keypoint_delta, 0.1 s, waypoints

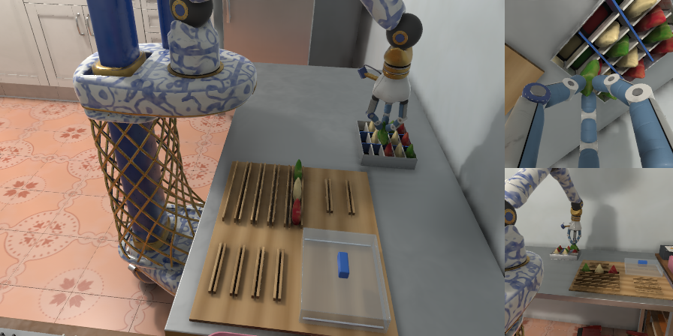R 354 512 892, 8 99 12, 98 -10 16, 9, tips 0 -13 147, 11 7 147, -11 6 146. Base. Camera 629, 1 60 80, 100 -2 0

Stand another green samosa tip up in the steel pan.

R500529501509499501491501498t500505498i497496498m502498499 B500500500
